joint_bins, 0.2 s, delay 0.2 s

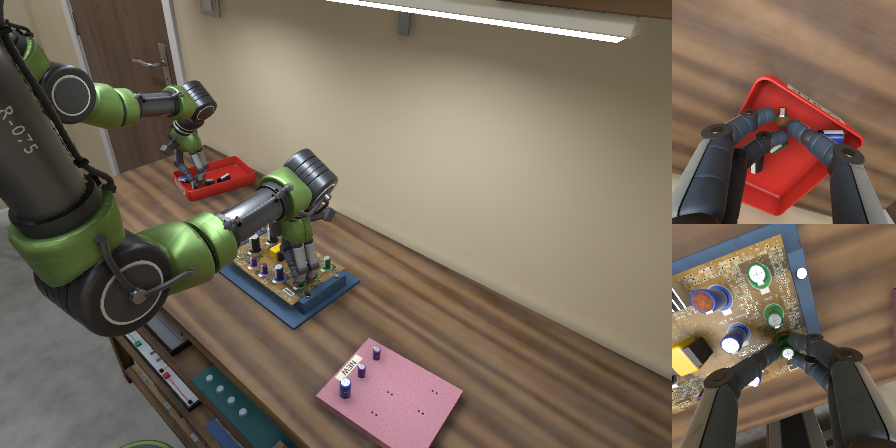R joints -8 3 87 32 -79 109, 488 -120 840, -4 -11 -99, -24 -96 12, 7, tips 0 -13 144, 12 13 146, -12 11 146. L joints 14 27 50 -38 -80 -82, 584 403 823, 1 -5 -100, -25 97 -5, 5, tips 0 12 144, 12 -18 147, -12 -1 143. Torso joints 737. Base. Camera 38 -633 1415, 61 56 -56, 68 -73 1

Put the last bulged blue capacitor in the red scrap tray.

129 126 138 127 123 132 22 128 128 128 128 128 128 128 128 128 115 116 158 129 121 107 42 128 128 128 128 130 128 128 127 129 128 128 128 128
